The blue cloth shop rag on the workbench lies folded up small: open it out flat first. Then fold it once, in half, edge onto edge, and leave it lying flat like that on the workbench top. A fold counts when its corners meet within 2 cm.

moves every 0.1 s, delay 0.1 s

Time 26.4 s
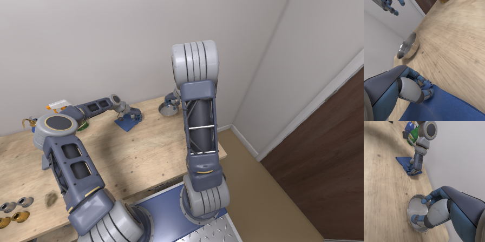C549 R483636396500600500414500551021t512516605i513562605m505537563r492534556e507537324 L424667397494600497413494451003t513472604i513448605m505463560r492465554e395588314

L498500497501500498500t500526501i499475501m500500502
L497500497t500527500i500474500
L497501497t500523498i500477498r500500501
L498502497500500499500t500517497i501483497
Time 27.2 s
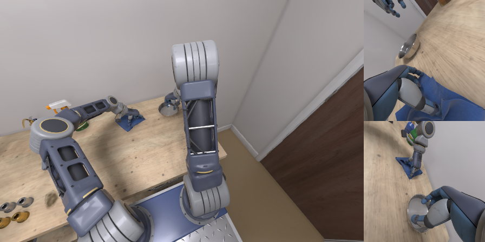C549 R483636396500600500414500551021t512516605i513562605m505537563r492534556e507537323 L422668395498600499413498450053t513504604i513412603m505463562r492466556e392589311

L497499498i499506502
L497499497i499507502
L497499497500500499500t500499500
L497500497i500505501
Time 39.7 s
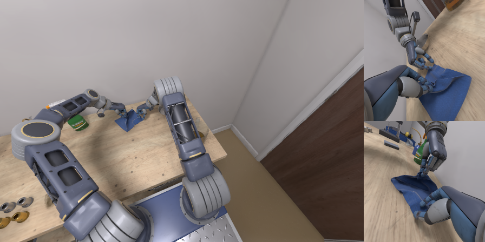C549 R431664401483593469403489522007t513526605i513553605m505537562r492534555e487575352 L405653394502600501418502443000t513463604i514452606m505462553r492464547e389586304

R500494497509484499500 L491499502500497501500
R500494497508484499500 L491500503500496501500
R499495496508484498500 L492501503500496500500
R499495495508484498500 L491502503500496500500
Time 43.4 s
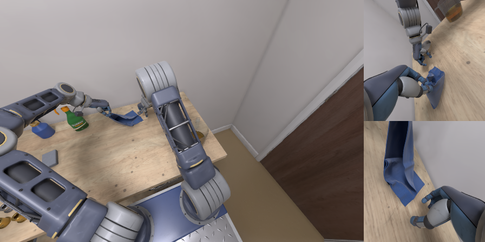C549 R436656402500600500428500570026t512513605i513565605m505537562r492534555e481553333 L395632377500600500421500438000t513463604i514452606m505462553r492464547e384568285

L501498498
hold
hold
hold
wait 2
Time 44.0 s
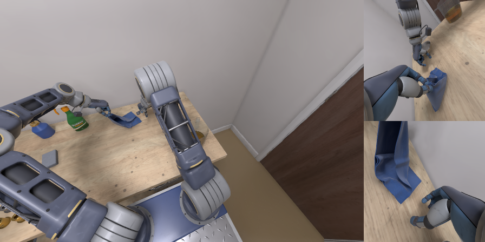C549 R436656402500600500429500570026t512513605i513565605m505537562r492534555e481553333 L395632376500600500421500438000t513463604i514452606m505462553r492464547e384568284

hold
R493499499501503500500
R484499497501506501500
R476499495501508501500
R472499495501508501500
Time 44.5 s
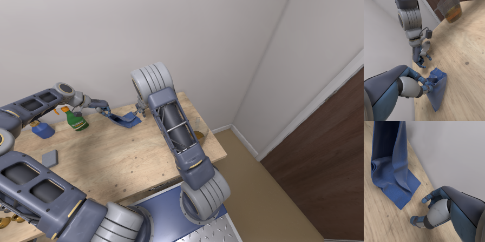C549 R430656402499600501435499576026t512513605i513565605m505537562r492534555e476554331 L395632376500600500421500438000t513463604i514452606m505462553r492464547e384568284

R473500495501507500500
R479503496501505500500
R486507497
R493512498500501500500
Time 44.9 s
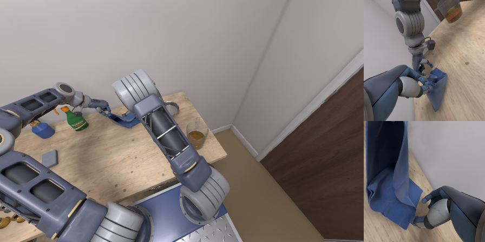C549 R420658400499600502440498580026t512513605i513565605m505537562r492534555e467558327 L395632376500600500421500438000t513463604i514452606m505462553r492464547e384568284

R496512498
R497510498
R499505499
R500501499
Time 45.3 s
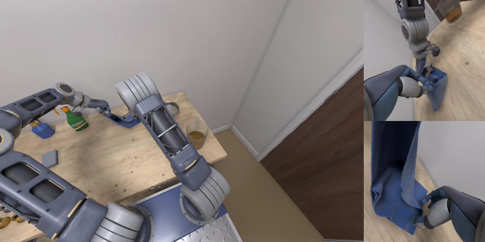C549 R418663400499600502441498580026t512513605i513565605m505537562r492534555e467560330 L395632376500600500421500438000t513463604i514452606m505462553r492464547e384568284

hold
Rt500506500i500495500
hold
Rt500506500i500495500
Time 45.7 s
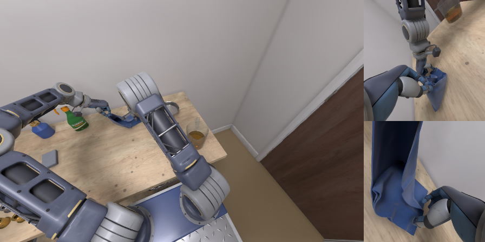C549 R418663400499600502440498580020t512517605i513562605m505537562r492534555e468560330 L395632376500600500421500438000t513463604i514452606m505462553r492464547e384568284

Rt500506500i500494500
Rt500505500
Rt500505500i500494500
Rt500505500i500494500
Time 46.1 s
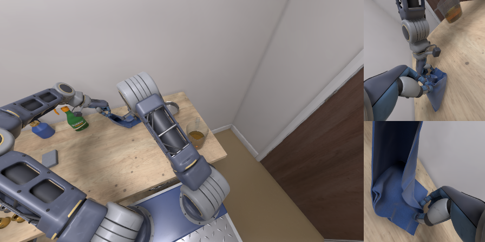C549 R418663400499600502440498580012t513523605i513556606m505537562r492534555e468560330 L395632376500600500421500438000t513463604i514452606m505462553r492464547e384568284

Rt500505500i500494500
Rt500505500i501494500
Rt500506500i501494500
Rt500506500i501494500
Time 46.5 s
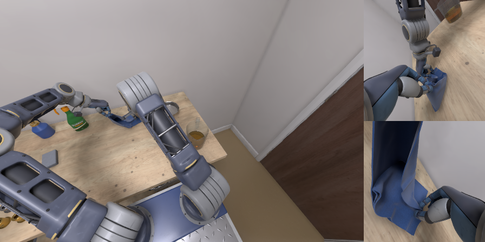C549 R418663400499600502440498580002t513529605i514549606m505537562r492534555e468560330 L395632376500600500421500438000t513463604i514452606m505462553r492464547e384568284

Rt500506500i501494500
Rt500506500i501494499
Rt500506500i501494499
Rt500507499i500494498
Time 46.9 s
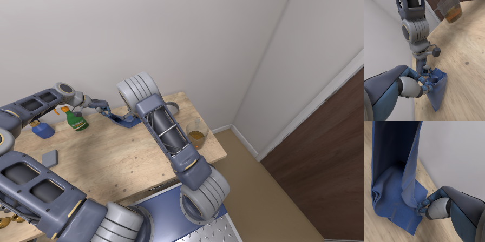C549 R418663400499600502440498580000t513534606i514544606m505537562r492534555e468560330 L395632376500600500421500438000t513463604i514452606m505462553r492464547e384568284

Rt500507498
Rt502516494i502487495m500500498r500500498
Rt503523491i504481491m500500497
Rt503524490i504479490r500500498
R502499499m500500497r500500498
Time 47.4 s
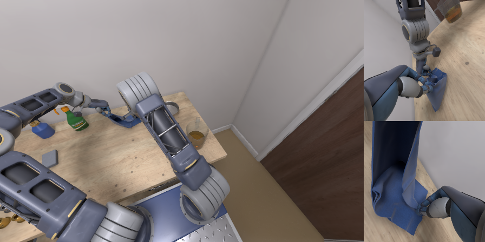C549 R418663400499600502440498580000t510536605i514541605m505537560r492534553e468560330 L395632376500600500421500438000t513463604i514452606m505462553r492464547e384568284

Rt505524491i504480490r500500498
Rt507523491m500500497r500500498
Rr500500498
Rt508520492i503486492m500500498r500500498
Rm500500498r500500498
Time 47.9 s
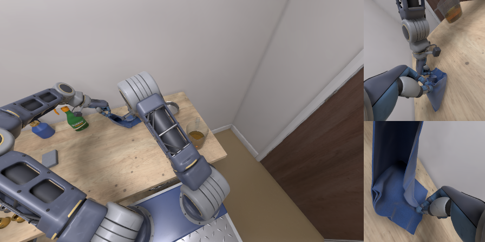C549 R419663400499600502440498580000t507542603i516533602m505539558r492534550e468560330 L395632376500600500421500438000t513463604i514452606m505462553r492464547e384568284

Rm500500498r500501498
R501498499m500500498r500501498
R503494499m500500498r500501498
R504489498
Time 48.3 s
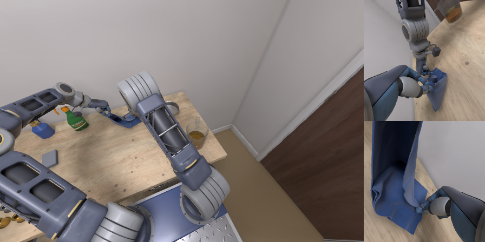C549 R419662400499600502441498580000t506542603i516532602m505540557r492535548e468559330 L395632376500600500421500438000t513463604i514452606m505462553r492464547e384568284

R506484497t509519492r500501499
R507482497
R506483498
R505487498t506494502i498510504m500498500r500499502
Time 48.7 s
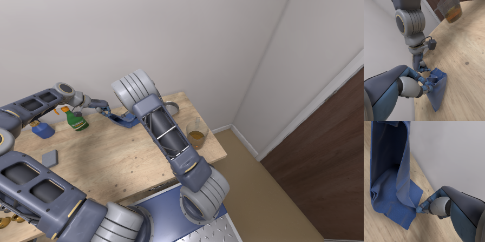C549 R421655399499600502441498580000t506543603i516532601m505541557r492536547e467555324 L395632376500600500421500438000t513463604i514452606m505462553r492464547e384568284

R503493498t506493501i499511504m500496501r500498504
Rm500496502r500498506
Rm500498503r500499505
Rm500499503r500500504
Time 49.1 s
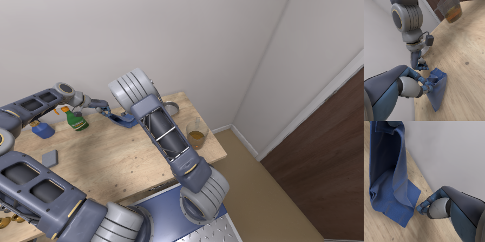C549 R422653399499600502440498580000t507539603i516536603m505537559r492534553e467554323 L395632376500600500421500438000t513463604i514452606m505462553r492464547e384568284

Rt505496501m500500503
Rt504497501i500507503
Ri500506502r500500501
Rt504498501
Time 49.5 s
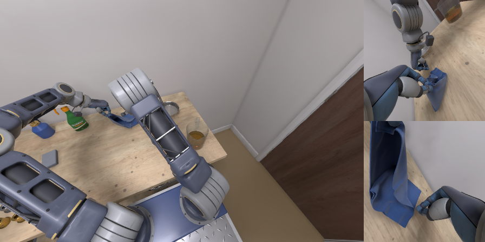C549 R422654399499600502440498580000t507539602i516537603m505537562r492534555e467554323 L395632376500600500421500438000t513463604i514452606m505462553r492464547e384568284

Rt504501499i501503501m500500499r500500499
Rt504499500i501504502
Rt503491501i500511503r500500499
Rt503481502i499520504m500500501r500500501
Rt502479502i498524503
Rt501485501i498517501
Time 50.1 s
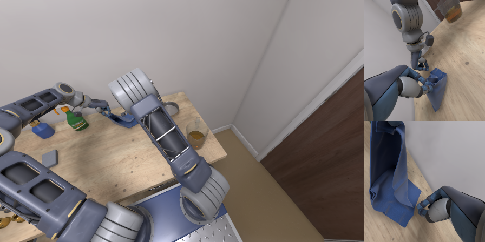C549 R422654399499600502440498580001t510529603i516548607m505537562r492534554e467554323 L395632376500600500421500438000t513463604i514452606m505462553r492464547e384568284

Rt501493500i499510499
Ri499504498
Rt501500501
Rt501500501i499501499
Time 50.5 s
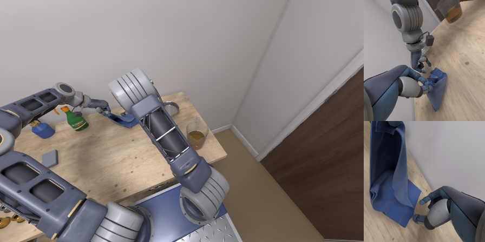C549 R422654399499600502440498580017t511519603i514559607m505537562r492534555e467554323 L395632376500600500421500438000t513463604i514452606m505462553r492464547e384568284

Rt501501501
R498501500i499499499
R493506503t501501500i499499499
R489511506
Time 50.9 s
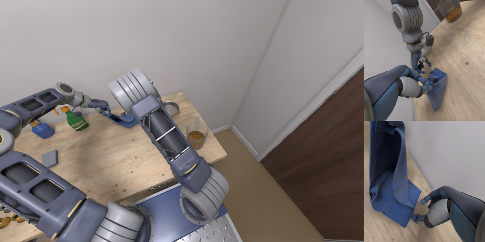C549 R421654399499600502440498580016t512519604i513559606m505537562r492534555e466556324 L395632376500600500421500438000t513463604i514452606m505462553r492464547e384568284

R487514507
R488515506
R493515503e493514507
R498514501e499510509
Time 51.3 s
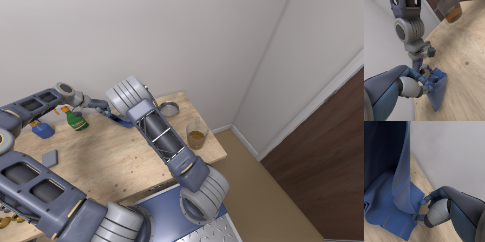C549 R416661402499600502440498580016t512520604i513559605m505537562r492534555e461563326 L395632376500600500421500438000t513463604i514452606m505462553r492464547e384568284

R500512499e504507510
R501508499e504505508
R501503499
hold
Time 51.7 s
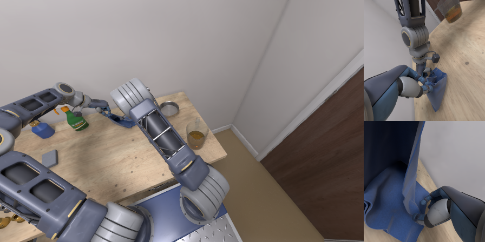C549 R416666402499600502440498580016t512520604i513559605m505537562r492534555e464565329 L396632376500600500422500438000t513463604i514452606m505462553r492464547e386568284

hold
Rt501504500i500496500
Rt500504500
Ri500496500
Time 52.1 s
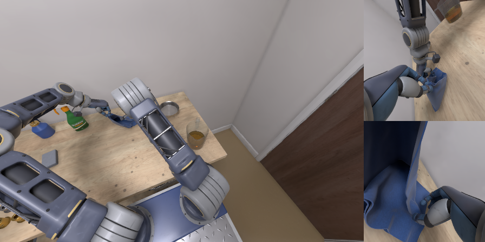C549 R415666402499600502440498580012t513522604i513556605m505537562r492534555e462565329 L395632376500600500421500438000t513463604i514452606m505462553r492464547e384568284

Rt500504500i500495500
hold
Rt500503500i500495500
Rt500503500i500495500
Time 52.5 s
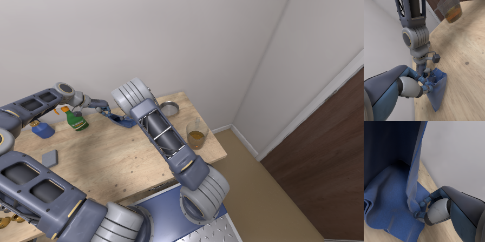C549 R415666402499600502440498580006t513526604i513551605m505537562r492534555e462565329 L395632376500600500421500438000t513463604i514452606m505462553r492464547e384568284

Rt500503500i501495500
Rt500504500i501495500
Rt500504500i501495500
Rt500504500i501495499
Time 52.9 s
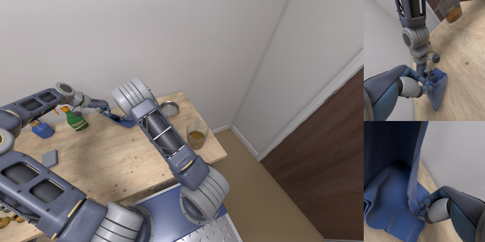C549 R415666402499600502440498580000t513530604i514546606m505537562r492534555e462565329 L395632376500600500421500438000t513463604i514452606m505462553r492464547e384568284

Rt500504500i501494498
Rt500504500
Rt500505500i500496499
Rt500506500
Rt500507500
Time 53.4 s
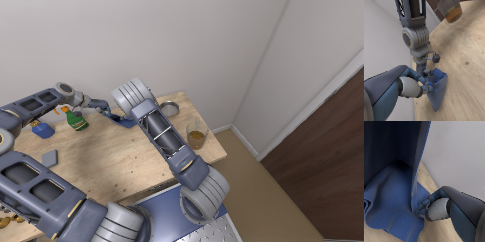C549 R415666402499600502440498580000t513532605i514544606m505537562r492534555e462565329 L395632376500600500421500438000t513463604i514452606m505462553r492464547e384568284

Rt500509499i501495498
Rt501508497i501494498
Rt501515495i502487495m500500498r500500499
Rt502520492i504481492m500500497r500500497
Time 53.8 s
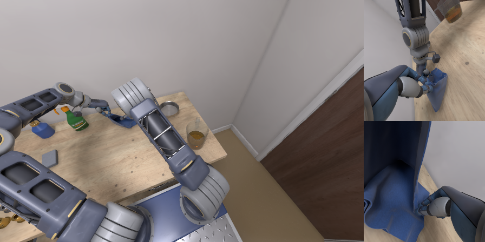C549 R415666402499600502440498580000t512534606i514545606m505537562r492534555e462565329 L395632376500600500421500438000t513463604i514452606m505462553r492464547e384568284

Rt503522492i504480491
Rm500500497
Rr500500498
Rt502521492m500500497r500500498
Rr500500498
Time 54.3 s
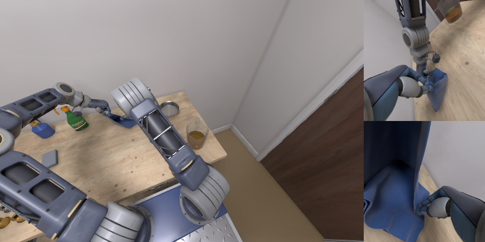C549 R415666402499600502440498580000t512534606i514545606m505537557r492534551e462565329 L395632376500600500421500438000t513463604i514452606m505462553r492464547e384568284

R502497499m500500497r500500498
R504492498r500500498
R506486496m500500498r500501498
R508481495m500500498r500501498
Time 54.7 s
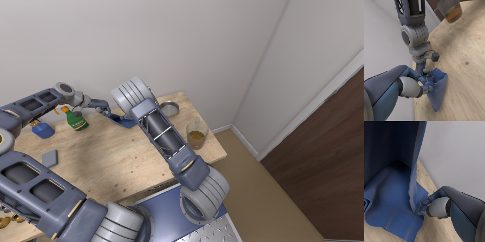C549 R417663401499600502440498580000t512534606i514545606m505537555r492534549e464563328 L396632376500600500422500438000t513463604i514452606m505462553r492464547e386568284

R509480496m500501498
R508482496r500501499
R505487497
hold
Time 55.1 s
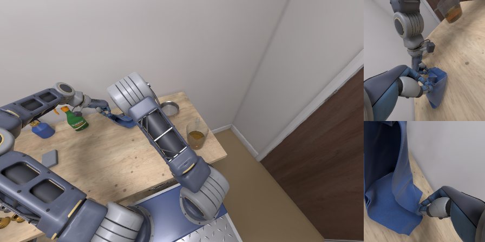C549 R419656400499600502440498580000t512534606i514545606m505538553r492536547e464557324 L395632376500600500421500438000t513463604i514452606m505462553r492464547e384568284

R501498499
R501499499
hold
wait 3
R503492498 L500495497
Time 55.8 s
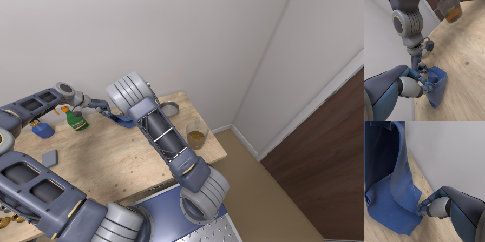C549 R419655400499600502440498580000t512534606i514545606m505538553r492536547e464557324 L395632376500600500421500438000t513463604i514452606m505462553r492464547e384568284

R506484496 L500490496
R509474493500499500500 L500483494500498500500
R512466490499498500500 L500479492500497500500
R513462489500497500500 L499477490500497500500
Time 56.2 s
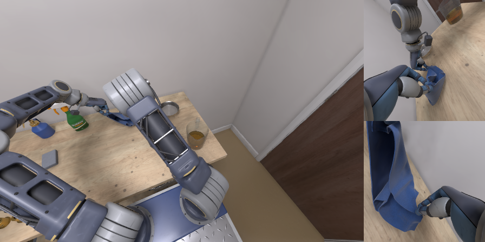C549 R424645397499600501439498579000t512534606i514545606m505538553r492536547e468551318 L395626373500600500423500436000t513463604i514452606m505462553r492464547e387564281

R514462489 L499477490500497500500
R514462488499498500500e509481477 L500477489500497500500
R514463486499498500500e510481477 L502477487500498500500
R515464482500498499500e514480477 L503478484500497500500
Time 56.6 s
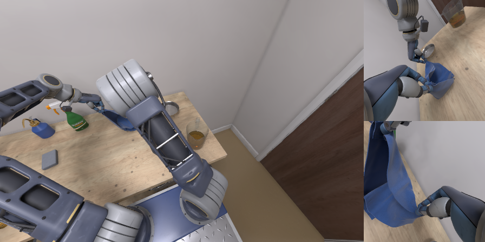C549 R428629393499600501437499577000t512534606i514545606m505538553r492536547e472541308 L394616369500600500425500434000t513463604i514452606m505462553r492464547e388557276

R516465480500498499500e518480476 L504478482500497500500
R517467476500497500500e521480475 L506478479500497500500
R518468473500497500500 L507479476500497500500
R518469469499498500500 L509480473500497500500
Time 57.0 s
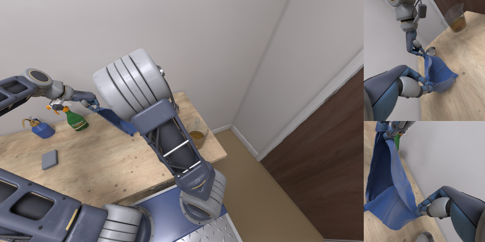C549 R435615383499600501434499575000t512534606i514545606m505538553r492536547e482532297 L396607361500600500429500430000t513463604i514452606m505462553r492464547e392549266

R517471468499498500500 L510481472500497500500e512484472
R518472468500498499500 L510482472500497500500
R518472467500498499500 L510482472500497499500
R517473468499497500500 L510482473500497499500
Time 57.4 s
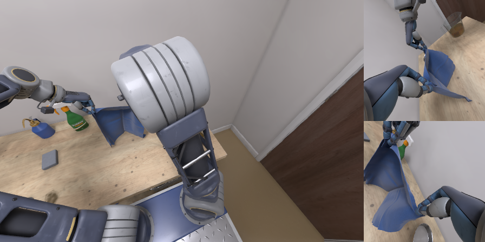C549 R443602369500600501431499573000t512534606i514545606m505538553r492536547e498525285 L400599349500600500432500427000t513463604i514452606m505462553r492464547e399542254

R516475470 L510483474499497500500
R513480477500498499500 L508487480
R510486485 L505491487500499500500
R505492493 L502495493
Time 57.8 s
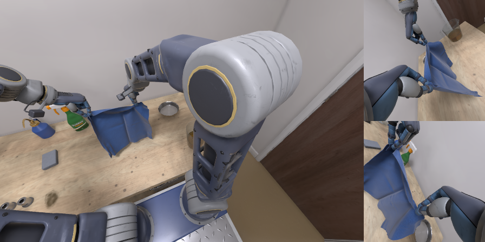C549 R448594359500600500429500571000t512534606i514545606m505538553r492536547e518522284 L403594341500600500434500424000t513463604i514452606m505462553r492464547e405537246

R502497497
hold
hold
hold
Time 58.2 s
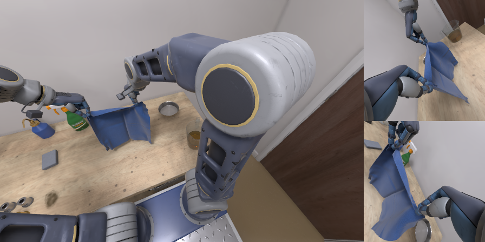C549 R448594359500600500429500571000t512534606i514545606m505538553r492536547e519522284 L403594340500600500435500424000t513463604i514452606m505462553r492464547e405537245

hold
R501499498
hold
R500499498
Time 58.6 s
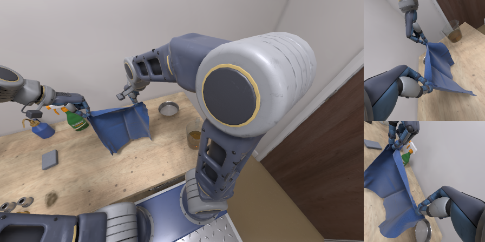C549 R448594358500600500429500571000t512534606i514545606m505538553r492536547e520522284 L403594340500600500435500424000t513463604i514452606m505462553r492464547e405537245

hold
hold
hold
hold
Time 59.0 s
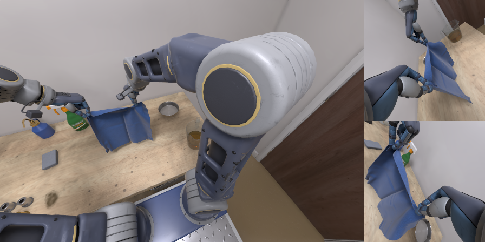C549 R448594358500600500429500571000t512534606i514545606m505538553r492536547e520522284 L403594340500600500435500424000t513463604i514452606m505462553r492464547e405537245

hold
hold
hold
hold
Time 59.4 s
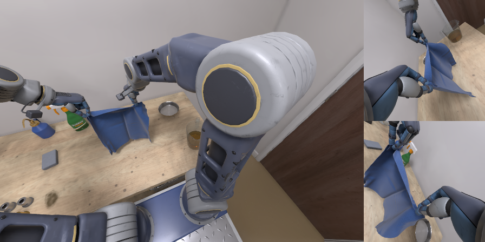C549 R448594358500600500429500571000t512534606i514545606m505538553r492536547e520522283 L403594340500600500435500424000t513463604i514452606m505462553r492464547e405537245

hold
hold
hold
hold
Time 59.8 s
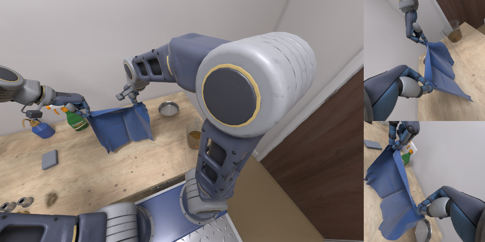C549 R448594358500600500429500571000t512534606i514545606m505538553r492536547e520522284 L403594340500600500435500424000t513463604i514452606m505462553r492464547e405537245

hold
hold
hold
hold
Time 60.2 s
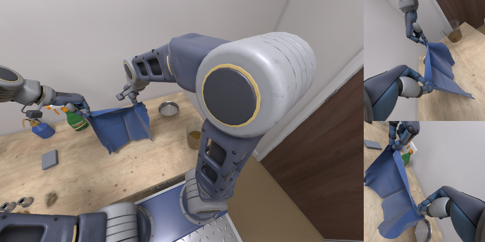C549 R448594358500600500429500571000t512534606i514545606m505538553r492536547e520522284 L403594340500600500435500424000t513463604i514452606m505462553r492464547e405537245

hold
hold
hold
R500506503 L500505502500499500500
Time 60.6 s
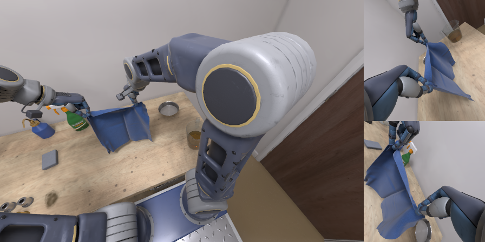C549 R448594358500600500429500571000t512534606i514545606m505538553r492536547e520522284 L403594340500600500435500424000t513463604i514452606m505462553r492464547e405537245

R498514507 L498513506
R496522511500499500500 L495522511500498500500
R495527515 L494528515
R494532520500499500500 L493532519500498500500
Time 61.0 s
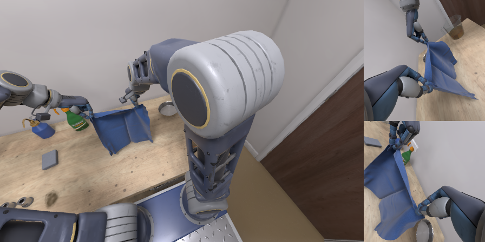C549 R446603363501600500429500570000t512534606i514545606m505538553r492536547e505523283 L401603345501600500436500423000t513463604i514452606m505462553r492464547e401540250

R492535524500498501500 L491534523500497500500
R490535526 L490534526501497501500
R489533526501498500500 L490533527501497501500
R489531527 L489532527500497500500
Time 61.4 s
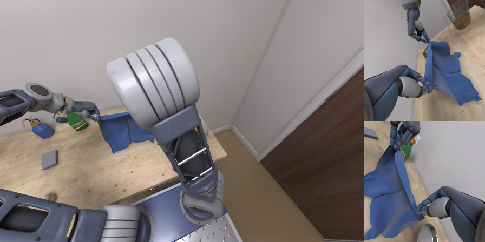C549 R442618375501600500427500568000t512534606i514545606m505538553r492536547e487529294 L396618356500600500440500420000t513463604i514452606m505462553r492464547e393548261

R489531527500499501500 L489531527500497500500
R489531527500499501500 L489531527500497501500
R489531527500498500500 L489531527501497501500
R489531528 L489531527501497500500
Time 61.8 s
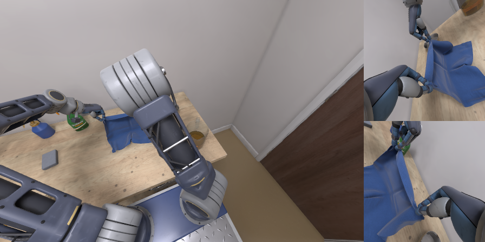C549 R437633387500600500425501567000t512534606i514545606m505538553r492536547e476539308 L391632369500600500443500418000t513463604i514452606m505462553r492464547e387558274

R489531527501499500500 L489531527500497500500
R490529526501499501500 L490529527500497501500
R490526525500498501500 L491526525500497500500
R490522524e485528523 L491522523500498500500
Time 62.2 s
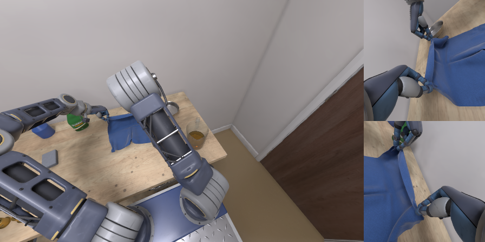C549 R432646399500600500424500565000t512534606i514545606m505538553r492536547e470550321 L387645381501600500447500415000t513463604i514452606m505462553r492464547e384569286

R491518523 L490519523501498501500
R491516524501499500500 L491516524501498501500
R491515525 L491515525500498500500
R490514524500499500500 L490514524500498500500
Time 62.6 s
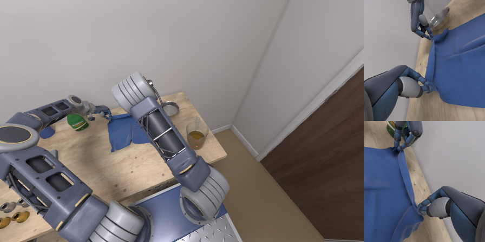C549 R428654410500600500423500564000t512534606i514545606m505538553r492536547e465562330 L382654391500600500449500414000t513463604i514452606m505462553r492464547e384580296

R491513523 L491513523500498500500
R493514518 L493514518
R496515511 L496515511
R499515504 L498515504
